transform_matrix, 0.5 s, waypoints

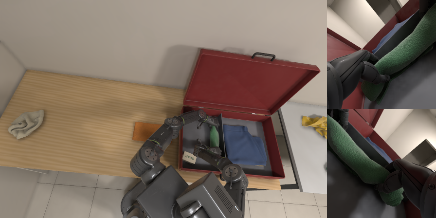R 538 -3 815, 30 -22 -93, 75 -54 38, 17, tips 12 25 105, 17 55 106, 3 53 105, -11 50 103, -23 50 92. L 667 121 814, 23 -29 -93, -57 73 -38, 19, tips 15 -21 106, 18 -54 106, 3 -53 105, -11 -49 102, -23 -47 92. Base. Camera -13 129 1965, 38 26 -89, 74 -66 12
right matrix: 0.587 0.750 0.304 0.538 0.809 -0.544 -0.221 -0.003 0.000 0.376 -0.927 0.815; gripper: 0.017; thumb: 0.012 0.025 0.105; index: 0.017 0.055 0.106; middle: 0.003 0.053 0.105; ring: -0.011 0.050 0.103; little: -0.023 0.050 0.092
left matrix: -0.784 -0.574 0.235 0.667 -0.620 0.728 -0.293 0.121 -0.003 -0.375 -0.927 0.814; gripper: 0.019; thumb: 0.015 -0.021 0.106; index: 0.018 -0.054 0.106; middle: 0.003 -0.053 0.105; ring: -0.011 -0.049 0.102; little: -0.023 -0.047 0.092
base: 0.000 0.000 0.000

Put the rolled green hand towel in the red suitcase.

right matrix: 0.587 0.756 0.290 0.527 0.810 -0.548 -0.211 0.007 0.000 0.358 -0.934 0.810; gripper: 0.003; thumb: 0.013 0.031 0.103; index: 0.018 0.052 0.105; middle: 0.004 0.051 0.104; ring: -0.010 0.047 0.103
left matrix: -0.784 -0.578 0.225 0.656 -0.620 0.730 -0.287 0.131 0.002 -0.364 -0.931 0.810; gripper: 0.005; thumb: 0.013 -0.029 0.104; index: 0.017 -0.049 0.105; middle: 0.003 -0.050 0.104; ring: -0.011 -0.048 0.102; little: -0.023 -0.048 0.092
